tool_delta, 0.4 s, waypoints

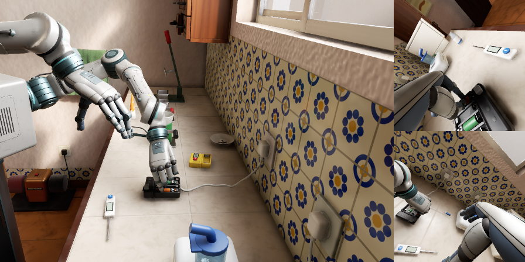R -195 266 624, 0 100 0, 99 0 -15, 93, tips 15 -10 122, 21 103 119, 4 105 123, -13 105 119, -28 101 98. L -75 498 750, 24 97 -1, -11 3 99, 0, tips 16 -44 121, 21 -58 122, 6 -37 87, -9 -32 79, -18 -32 70. Camera 538, 2 39 92, 100 -5 0

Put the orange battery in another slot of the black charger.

R500501501500500500500 L492494482496503494500t500500500i500500500m500500501r500500499l500500500
